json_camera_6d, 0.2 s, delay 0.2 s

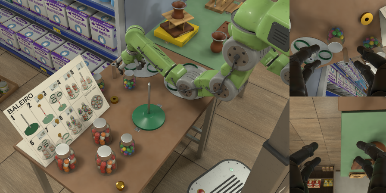R 485 -212 1664, 26 35 90, -81 -43 40, 78, tips 18 -47 146, 18 47 147, -18 47 147, -18 -47 147. L -72 -141 1537, -13 42 90, -92 29 -27, 76, tips 18 47 147, 18 -45 146, -18 -45 146, -18 45 146. Base. Camera 1197, 0 -68 -73
{"right": {"position": [0.485, -0.212, 1.664], "rotation": [-0.530, 0.830, -0.172, -0.807, -0.432, 0.404], "gripper": 0.078, "thumb": [0.018, -0.047, 0.146], "index": [0.018, 0.047, 0.147], "middle": [-0.018, 0.047, 0.147], "ring": [-0.018, -0.047, 0.147]}, "left": {"position": [-0.072, -0.141, 1.537], "rotation": [0.378, 0.860, -0.343, -0.916, 0.295, -0.271], "gripper": 0.076, "thumb": [0.018, 0.047, 0.147], "index": [0.018, -0.045, 0.146], "middle": [-0.018, -0.045, 0.146], "ring": [-0.018, 0.045, 0.146]}, "base": [0.000, 0.000, 0.000]}

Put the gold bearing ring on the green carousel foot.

{"right": {"position": [0.485, -0.212, 1.663], "rotation": [-0.530, 0.830, -0.171, -0.807, -0.432, 0.404], "gripper": 0.078, "thumb": [0.018, -0.047, 0.146], "index": [0.018, 0.047, 0.147], "middle": [-0.018, 0.047, 0.147], "ring": [-0.018, -0.047, 0.147]}, "left": {"position": [-0.119, -0.096, 1.523], "rotation": [0.744, 0.666, 0.054, -0.516, 0.624, -0.586], "gripper": 0.081, "thumb": [0.018, 0.049, 0.147], "index": [0.018, -0.049, 0.146], "middle": [-0.018, -0.049, 0.146], "ring": [-0.018, 0.049, 0.146]}, "base": [0.000, 0.000, 0.000]}
